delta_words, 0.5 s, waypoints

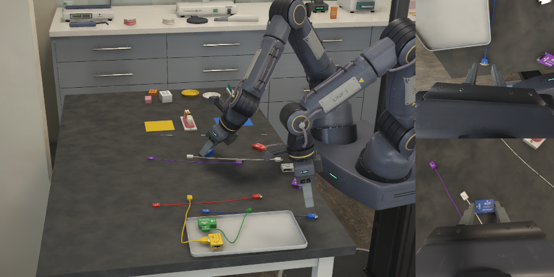R 8 776 1661, -48 82 32, 56 0 83, 44. L 265 739 1289, 21 98 -2, 8 0 100, 31. Camera 1616, 0 41 91, 100 -1 0

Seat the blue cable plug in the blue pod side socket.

R left 1 ccw 1 close 10 L right 6 down 38 near 1 tipaway 0 close 9
